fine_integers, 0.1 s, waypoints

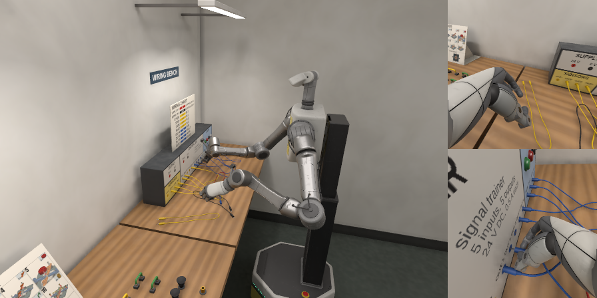R 760 -229 53, 56 28 -78, -2 -93 -36, 0, tips 18 39 122, 19 62 124, 7 49 68, -11 46 61. L 483 397 183, 35 -49 -80, -82 -58 0, 13, tips 16 -31 122, 18 -71 123, 6 -47 80, -11 -43 71. Base. Camera 106 1569 932, 24 -90 -37, -96 -26 2
76042,-22941,5266,-26709,1787,-8175,0,1783,3939,12215,1914,6236,12352,695,4873,6838,-1098,4638,6097,48263,39684,18326,24217,-12538,8130,1257,1636,-3055,12246,1789,-7143,12344,640,-4722,8001,-1109,-4347,7131,0,0,0

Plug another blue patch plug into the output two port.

76249,-22954,5285,-26678,1929,-8272,0,1794,4491,11983,1989,5772,12138,695,4782,6791,-1096,4635,6105,48251,39700,18317,24223,-12545,8128,1140,1635,-3016,12200,1803,-7049,12336,634,-4751,8026,-1111,-4346,7139,0,-1,-5
